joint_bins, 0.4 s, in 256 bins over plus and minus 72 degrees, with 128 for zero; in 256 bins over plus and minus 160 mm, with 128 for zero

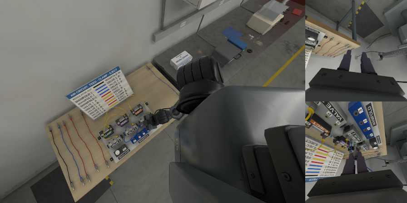R joints -40 43 -38 129 33 -36 5, 248 -195 195, 64 13 -75, -32 94 -11, 12. L joints -48 27 -8 130 10 -38 6, 301 277 215, 68 -1 -73, 18 97 16, 31. Torso joints 737. Base. Head -87 67. Camera 163 -58 965, 2 -39 -92, -100 -5 0

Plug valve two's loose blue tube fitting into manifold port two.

132 118 126 111 121 134 144 0 128 128 128 128 128 128 128 85 128 128 128 128 128 128
